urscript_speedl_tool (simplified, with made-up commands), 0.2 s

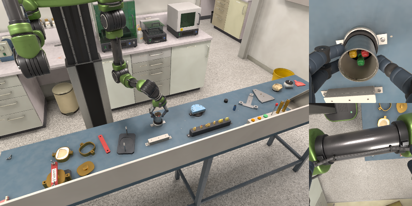R -571 301 915, 0 100 0, 36 0 -93, 126, tips 0 -75 146, 12 74 147, -12 74 147. L 12 914 983, -6 100 -1, 99 6 11, 40, tips 0 28 145, 12 -29 146, -12 -29 146. Base. Camera 1853, -1 64 77, 100 1 0

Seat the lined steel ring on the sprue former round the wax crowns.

right: speedl(in_tool([-0.001, -0.002, 0.000, 0.00, 0.00, 0.00]), a=5)
right: rq_move(0)
right: set_thumb([0.000, 0.000, 0.000])
right: set_index([0.000, 0.000, 0.000])
right: set_middle([0.000, 0.000, 0.000])
left: speedl(in_tool([0.001, 0.000, 0.020, 0.00, 0.00, 0.00]), a=5)
left: rq_move(205)
left: set_thumb([0.000, 0.000, 0.000])
left: set_index([0.000, 0.000, 0.000])
left: set_middle([0.000, 0.000, 0.000])
set_base([0.000, 0.000, 0.00])
